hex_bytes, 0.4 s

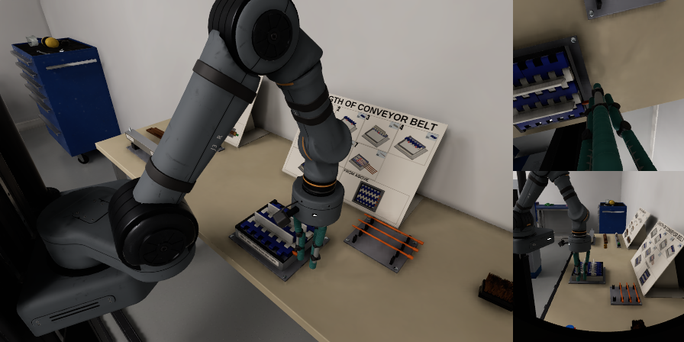R 119 541 465, 0 100 0, 97 0 -26, 24. Base. Camera 589, 0 55 84, 100 1 0

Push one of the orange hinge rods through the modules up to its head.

8087DB7FE800800800D0C800800800
